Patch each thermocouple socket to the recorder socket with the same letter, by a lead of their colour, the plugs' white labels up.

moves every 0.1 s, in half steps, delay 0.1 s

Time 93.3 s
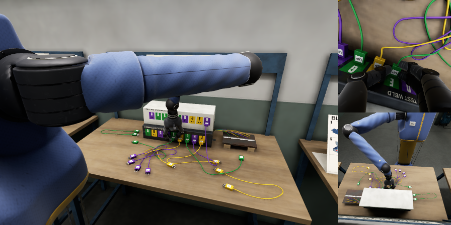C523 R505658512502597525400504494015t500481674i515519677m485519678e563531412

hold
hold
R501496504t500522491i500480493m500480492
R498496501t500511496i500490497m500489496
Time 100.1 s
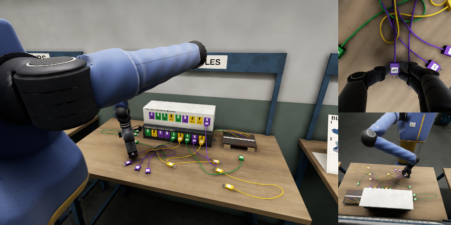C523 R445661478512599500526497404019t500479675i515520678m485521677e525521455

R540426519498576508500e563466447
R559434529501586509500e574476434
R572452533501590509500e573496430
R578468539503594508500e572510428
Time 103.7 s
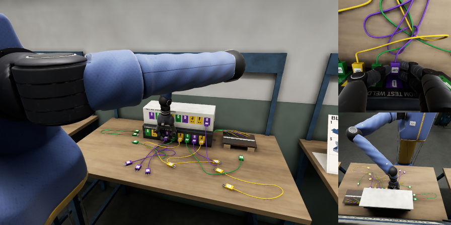C523 R494657515500599513404496526019t500480675i515521678m485521677e554530426

R492504496510490493500
R492506491515482490500
R490508490520478486500
R493508486520478484500
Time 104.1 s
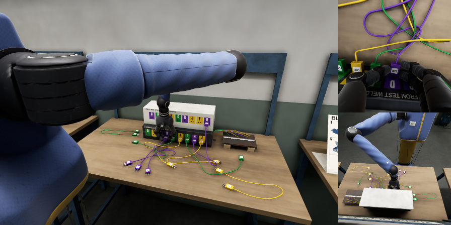C523 R493658515504598520402500520023t500478675i515524679m485523678e555530424

R494506487519482485500i500497499e511506485
R494504492512488492500e511502488
R497502495i500497499
hold
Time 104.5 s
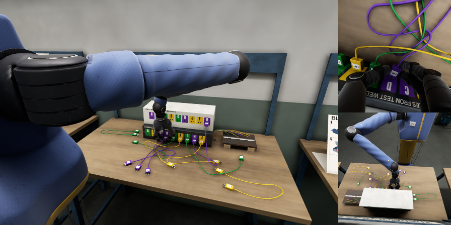C523 R492659513510594532401508508023t500478675i515523678m485523678e557530422

Rt500496502i500495500m500497501
Rm500496500
Rm500496500
Rt500503500i500496499m500497499
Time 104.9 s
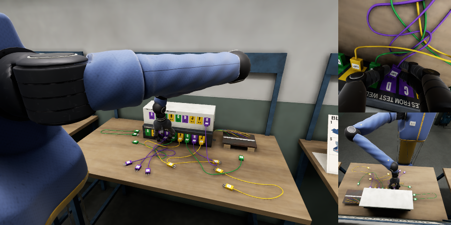C523 R492659513510594533401508507021t500477675i515520678m485521678e557530422

Rt500515495i500487495m500488496
Rt500526488i500479490m500480491
R499498498t500528486i500476489m500477490
R499496498t500524489i500481492m500479492
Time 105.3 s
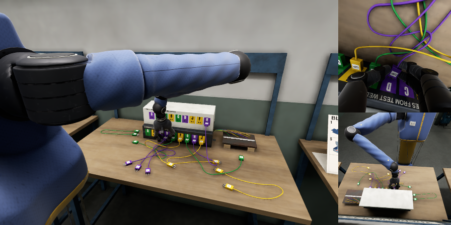C523 R492660513509594533401508507015t500480675i515516677m485519677e557530421

R501496497t500518492i500486495m500484494
Rt500516494i500488496m500485495
Rt500517493
Rt500520491i500485494m500482493
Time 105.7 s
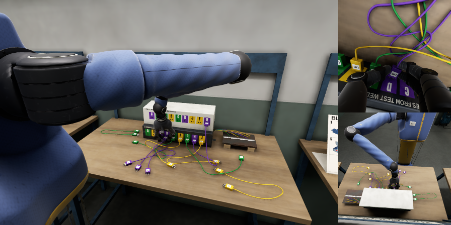C523 R492660513509594533401507507014t500480675i515515676m485519677e558530421

Rt500522490i500483493m500481492
R500496500500498500500m500480492
R504494499496484501500
R509494499491472501500
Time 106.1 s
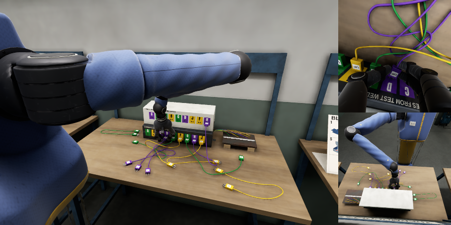C523 R492659513509594532400507506014t500481675i515515676m485519678e558530421

R508494502493478500500t500521491i500484494m500481493
R506496505
R506498508500494500500t500519492
R505498511t500518492i500484494m500481493
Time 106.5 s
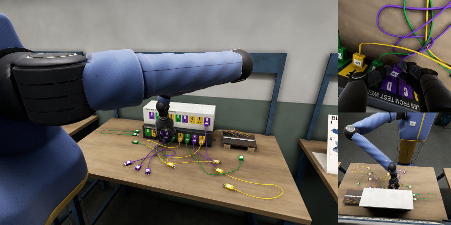C523 R493659513505596529400507493013t500482674i515516677m485520678e559529420

Rt500512495i500489496m500486495
R502498506503500501500t500501500i500499499m500496498
R500498507503504501500t500493502i500506501m500503500
R499498506500506500500t500491502i500507501m500503500
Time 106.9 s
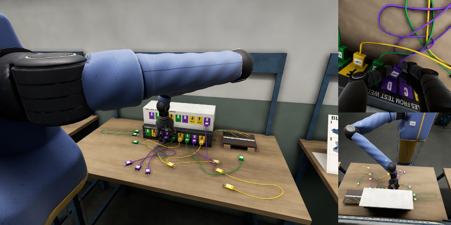C523 R494659513504596529401507492015t500482675i515518677m485521678e559529419

R495498506500510500500t500490503i500505501m500503500
R492498503500516500500t500490503i500503500
R492498503500516500500t500490503m500500499e490498517
R494498502499514498500t500495502i500500499m500495500e486496519
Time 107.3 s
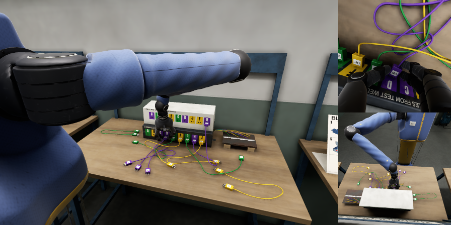C523 R493659514507596528400507500024t500478676i515525678m485525678e557529422

R497498499499510498500t500498501i500499500
R500498500500504500500i500499500m500495500
Rt500505498i500496499m500496498
Rt500516494i500487496m500488495
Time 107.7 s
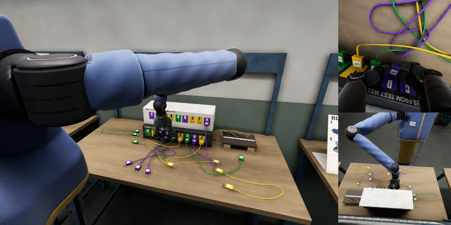C523 R493658515510596527401508507024t500477676i515525678m485520678e555528424

Rt500527488i500478492m500481492
Rt500529485i500475490m500478490
Rt500525489i500479493m500481493
R499496498t500523490i500480493m500482493
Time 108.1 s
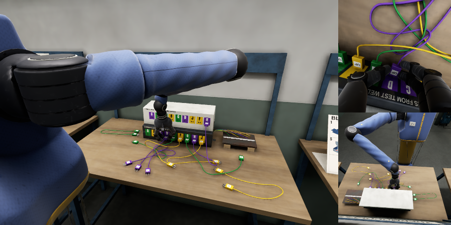C523 R493659514509596527401508507019t500480675i515524677m485518677e556528424

Rt500526488i500478492m500480492
Rt500525489
Rt500520492i500482494m500484494
hold
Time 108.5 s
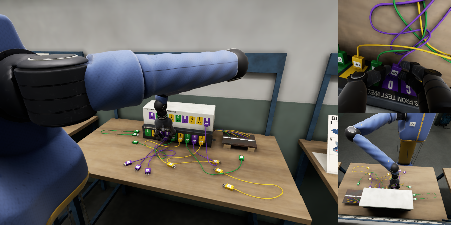C523 R493659514509596527400507507019t500480675i515524677m485518677e556529424

hold
hold
hold
R499496498
